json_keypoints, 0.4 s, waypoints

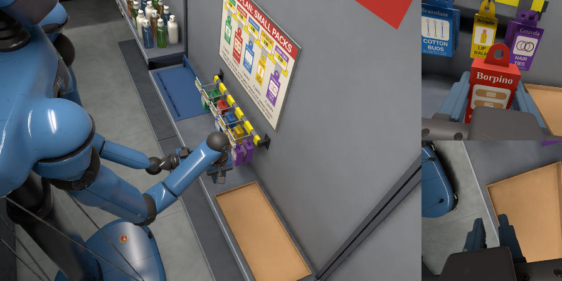R 505 -84 967, 8 3 -100, 99 -11 8, 22. L 521 85 900, 100 -8 0, -8 -100 0, 56. Base. Camera 177 -697 1988, 28 59 -76, 93 -38 4
{"right": {"points": [494.9, -87.6, 1086.1, 484.0, -82.1, 964.9, 525.4, -86.6, 968.2]}, "left": {"points": [401.6, 95.2, 900.1, 518.1, 47.3, 899.8, 524.3, 123.5, 899.5]}, "base": [0.0, 0.0, 0.000]}

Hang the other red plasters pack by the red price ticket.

{"right": {"points": [485.6, -156.9, 1085.6, 444.7, -150.0, 960.6, 552.2, -161.3, 972.1]}, "left": {"points": [420.8, 189.9, 931.1, 536.7, 142.1, 930.6, 543.7, 214.4, 930.6]}, "base": [0.0, -0.1, 0.000]}
